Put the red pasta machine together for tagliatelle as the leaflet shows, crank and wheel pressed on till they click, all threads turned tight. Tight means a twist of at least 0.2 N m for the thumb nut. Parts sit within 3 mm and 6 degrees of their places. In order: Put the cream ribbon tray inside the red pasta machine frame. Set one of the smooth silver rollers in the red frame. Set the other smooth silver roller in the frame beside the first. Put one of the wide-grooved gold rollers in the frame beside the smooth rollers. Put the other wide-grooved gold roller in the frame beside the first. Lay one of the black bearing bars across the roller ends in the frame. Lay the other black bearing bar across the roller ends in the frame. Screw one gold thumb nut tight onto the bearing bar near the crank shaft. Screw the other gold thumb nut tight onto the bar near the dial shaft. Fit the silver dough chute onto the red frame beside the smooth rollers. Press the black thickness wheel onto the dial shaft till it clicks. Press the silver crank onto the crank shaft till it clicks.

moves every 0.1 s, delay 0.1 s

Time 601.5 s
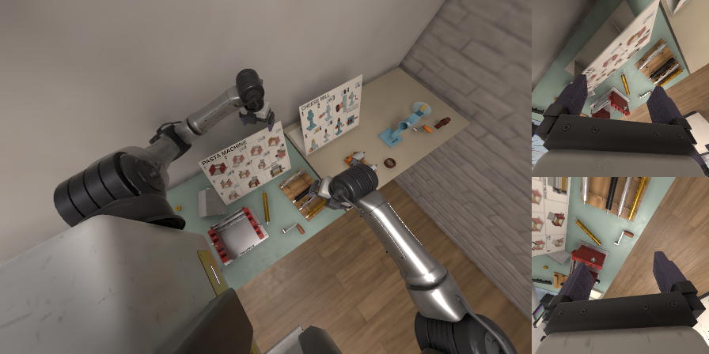C569 R552646285497600508592506462094e588601207 L496646359511599505594492466094e421634329 E557568

hold
E491500
E468500
E436500
E403501
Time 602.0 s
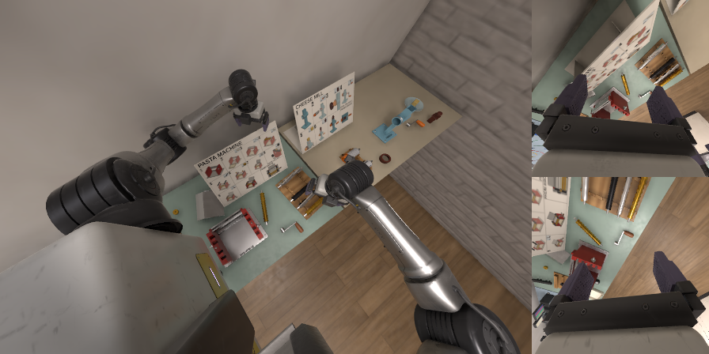C569 R550646287496600508594506466094e589601210 L490646358510599506595492470094e418634326 E551568

E377501
E364501
E365501
E380501
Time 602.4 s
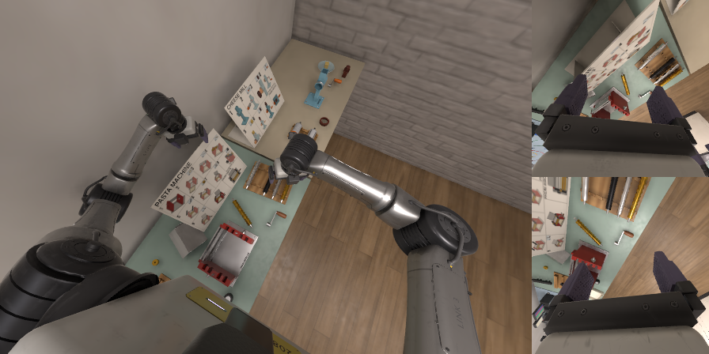C569 R519641308493600505599506512094e589596257 L434641344507599510598492517094e384629282 E519569

E407500
E443500
hold
hold
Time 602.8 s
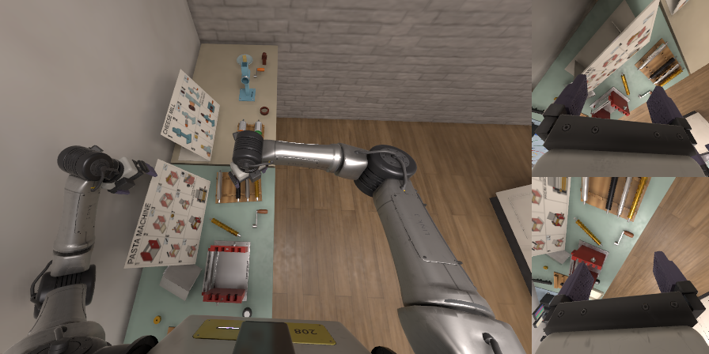C569 R488641309492600502584506554094e572596293 L395642305502599512582492557094e376629227 E501569

hold
hold
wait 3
R500495500e500495500 L500495500e500495500
R500487500e500487500 L500487500e500487500
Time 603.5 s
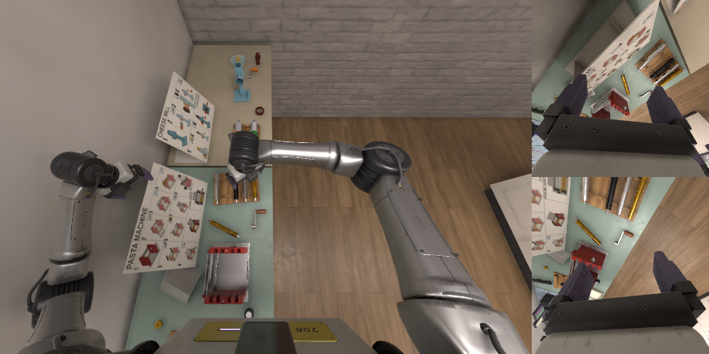C569 R485641308492600502582506557094e570596296 L393641301502599512580492560094e377629223 E500569

R500480501e500481500 L500480500e500481500
R500478500e500479500 L500478500e500479501
R500478500e500479500 L500478500e500479501
R500482500e500480500 L500482500e500480499
